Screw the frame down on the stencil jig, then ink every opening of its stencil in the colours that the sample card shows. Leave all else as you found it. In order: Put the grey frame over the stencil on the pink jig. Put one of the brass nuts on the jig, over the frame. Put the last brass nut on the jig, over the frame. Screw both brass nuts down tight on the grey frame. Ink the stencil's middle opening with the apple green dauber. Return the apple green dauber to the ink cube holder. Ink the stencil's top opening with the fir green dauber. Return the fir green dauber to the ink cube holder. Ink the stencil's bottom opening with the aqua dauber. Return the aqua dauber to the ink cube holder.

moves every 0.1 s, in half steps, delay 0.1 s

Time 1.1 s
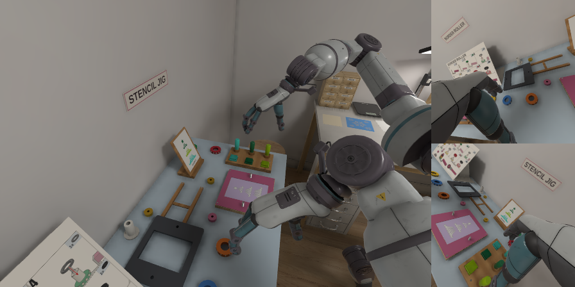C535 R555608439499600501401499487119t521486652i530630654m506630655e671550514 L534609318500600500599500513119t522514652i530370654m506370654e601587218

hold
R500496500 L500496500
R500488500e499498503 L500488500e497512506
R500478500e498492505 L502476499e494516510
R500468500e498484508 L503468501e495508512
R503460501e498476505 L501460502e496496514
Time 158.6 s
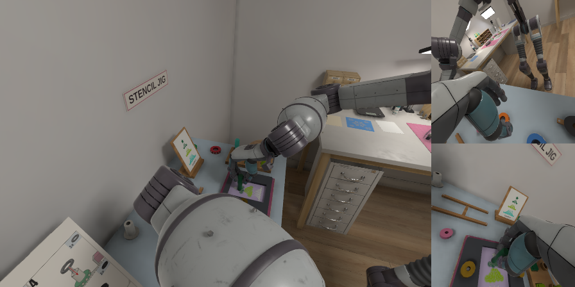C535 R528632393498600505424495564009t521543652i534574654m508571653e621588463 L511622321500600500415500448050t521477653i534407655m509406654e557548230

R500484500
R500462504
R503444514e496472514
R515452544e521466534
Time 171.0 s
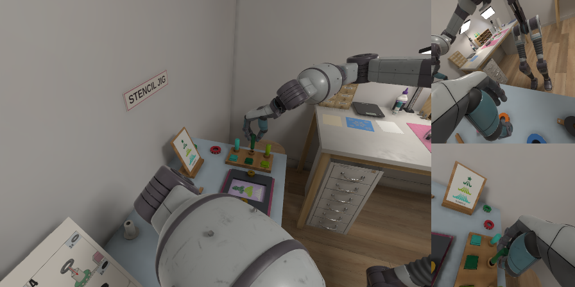C535 R546624448501600505424497565008t521543652i534573654m509571653e663563491 L512622321500600500415500448050t521477653i534407655m509406654e557548230

hold
hold
Rt504522492
hold
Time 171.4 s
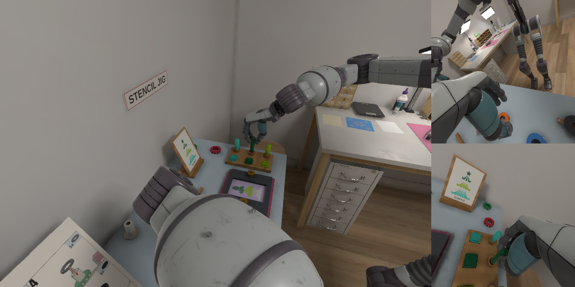C535 R546627449501600505424497565008t521543652i535573654m509571654e664564491 L511622321500600500415500448050t521477653i534407655m509406654e557548230

Rt504521493i496482493m500495498
hold
R498502501
R498504501
R500506500t504520493i496484493
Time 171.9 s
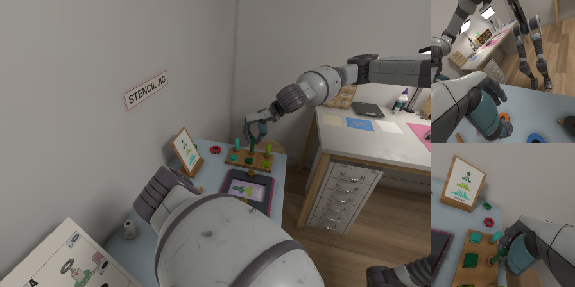C535 R546627449501600505424497565009t521543652i535573654m509571654e664564491 L511622321500600500415500448050t521477653i534407655m509406654e557548230

R500508500t504519493m500496498
R500508500t504519494i496484494
R500508500
R500508500t504520493i497483493m500495498
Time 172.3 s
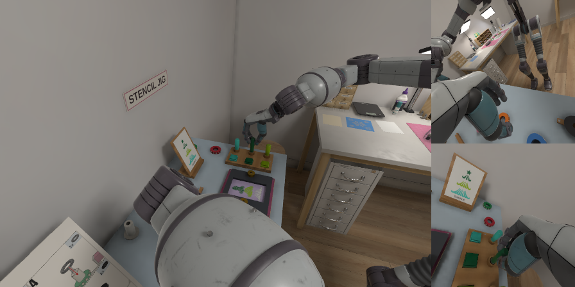C535 R546629449501600505424497565009t521543652i534573654m509571653e664565491 L511622321500600500415500448050t521477653i534407655m509406654e557548230

R500510500
R502510499
R503508501
R501504502
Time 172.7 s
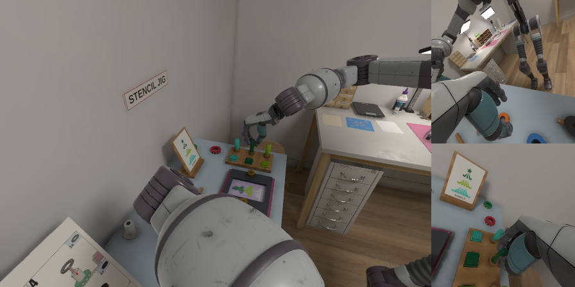C535 R546631449501600505424497565009t521543652i534573654m509571654e664565490 L511622321500600500415500448050t521477653i534407655m509406654e557548230

hold
hold
hold
R500506500
R500512500
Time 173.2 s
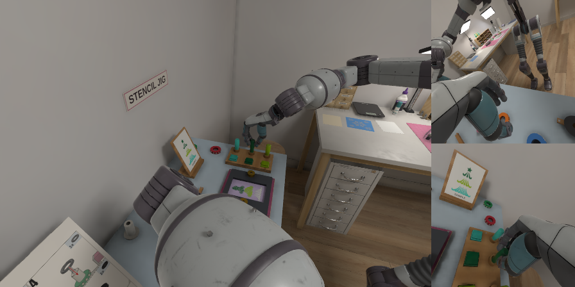C535 R546631449501600505424497565009t521543652i534573654m509571654e664565490 L511622321500600500415500448050t521477653i534407655m509406654e557548230

R500514500
R500512500
hold
hold
